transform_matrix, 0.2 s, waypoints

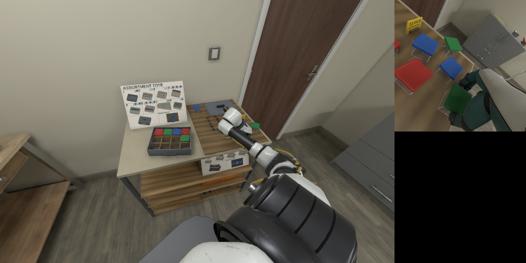R 325 -629 67, 0 1 -100, -38 -93 -1, 44, tips 15 18 124, 24 77 125, 6 77 125, -10 40 61, -21 39 56. Base. Head -40 43. Camera 61 -59 661, 55 -46 -69, -64 -77 1
matrix: 0.927 -0.375 0.001 0.325 -0.375 -0.927 0.005 -0.629 -0.001 -0.005 -1.000 0.067; gripper: 0.044; thumb: 0.015 0.018 0.124; index: 0.024 0.077 0.125; middle: 0.006 0.077 0.125; ring: -0.010 0.040 0.061; little: -0.021 0.039 0.056
base: 0.000 0.000 0.000
head: -0.690 0.754

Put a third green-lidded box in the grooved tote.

matrix: 0.962 -0.275 0.000 0.354 -0.275 -0.962 0.000 -0.596 0.000 0.000 -1.000 0.117; gripper: 0.032; thumb: 0.015 0.021 0.124; index: 0.024 0.073 0.125; middle: 0.006 0.073 0.125; ring: -0.010 0.040 0.058; little: -0.021 0.040 0.053
head: -0.684 0.755
